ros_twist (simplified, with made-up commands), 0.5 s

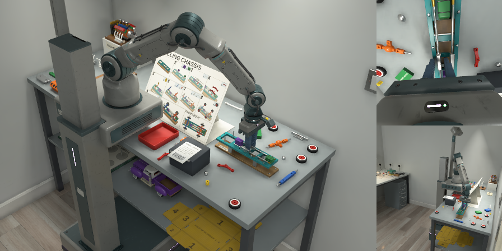R 281 -500 63, 0 -1 -100, -100 3 0, 23. Base. Camera -930 -1278 1134, 61 56 -57, 68 -74 0

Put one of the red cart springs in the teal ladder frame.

twist: {linear: {x: -0.073, y: 0.018, z: 0.091}, angular: {x: 0.00, y: 0.00, z: 0.14}}
gripper: {position: 0.038}
cmd_vel: {linear: {x: 0.000, y: 0.000}, angular: {z: 0.000}}
